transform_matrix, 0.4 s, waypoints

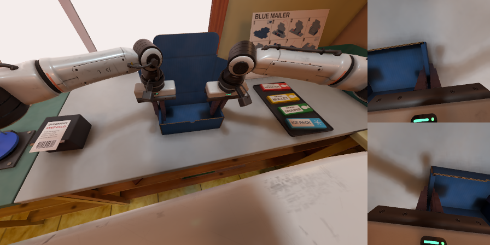R 453 -231 21, 20 -2 -98, 9 100 0, 10. L 479 -2 15, 1 0 -100, 9 100 0, 8. Base. Head -14 54. Camera 138 -16 426, 57 -14 -81, -23 -97 0
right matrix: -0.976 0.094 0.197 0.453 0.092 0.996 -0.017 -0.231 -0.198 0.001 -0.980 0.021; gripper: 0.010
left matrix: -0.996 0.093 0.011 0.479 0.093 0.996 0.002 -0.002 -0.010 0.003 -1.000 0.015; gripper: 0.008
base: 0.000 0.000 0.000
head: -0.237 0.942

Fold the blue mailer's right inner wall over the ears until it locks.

right matrix: -0.979 0.102 0.174 0.451 0.100 0.995 -0.019 -0.233 -0.175 -0.001 -0.985 0.001; gripper: 0.008
left matrix: -0.995 0.100 -0.003 0.480 0.100 0.995 0.005 -0.002 0.003 0.005 -1.000 0.012; gripper: 0.000
base: 0.000 0.000 0.001
head: -0.239 0.941
